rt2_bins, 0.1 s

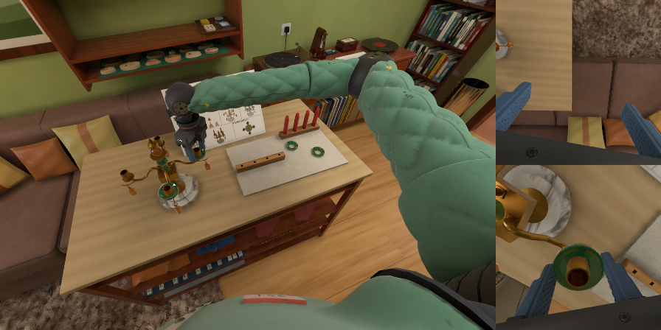R 641 50 190, -1 3 -100, 85 -52 -2, 55. L 539 597 556, 0 0 -100, 0 100 0, 110. Base. Head -9 50. Camera 137 -64 702, 63 -8 -78, -16 -99 -3

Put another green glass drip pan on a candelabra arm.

0 128 128 128 128 128 128 88 128 128 128 128 128 128 0 128 128 128 128 128
